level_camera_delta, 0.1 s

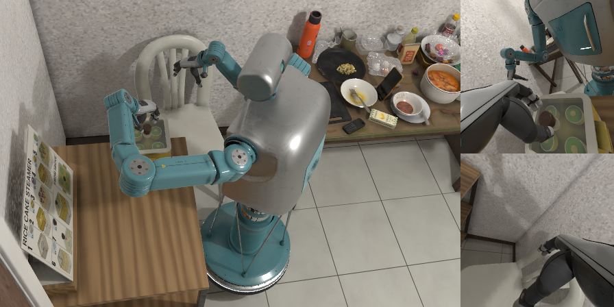R -5 1492 1416, 0 100 0, -88 0 47, 96, tips 15 -12 123, 21 106 124, 4 106 125. L -136 1372 1070, 0 100 0, -60 0 -80, 45, tips 17 -16 125, 24 -76 126, 7 -76 125. Base. Camera 1624, 9 81 57, 99 -12 0

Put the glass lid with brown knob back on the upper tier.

R501500500 L517464486500486500524t498512500i500488500m500487500 B500500500
